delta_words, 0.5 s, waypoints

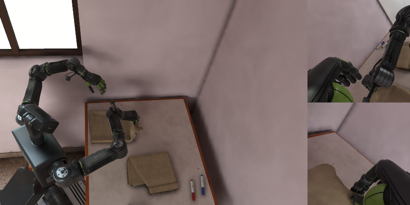R 58 1557 1108, 29 95 12, 91 -32 28, 1, tips 15 38 124, 22 53 127, 5 55 126, -12 48 120, -28 49 110. L -187 1295 1113, 31 94 -13, -88 34 33, 55, tips 15 -12 125, 21 -81 126, 4 -82 125, -12 -82 122, -28 -84 109. Base. Camera 1673, 10 77 63, 99 -13 0

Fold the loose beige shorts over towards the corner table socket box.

R left 8 up 5 near 2 tipright 1 close 1t505538480i496474487m500488494r500499499l500500500 L left 9 up 4 near 3 tipright 1 close 1t500501500i500500500m500501500l500500500 B397550501
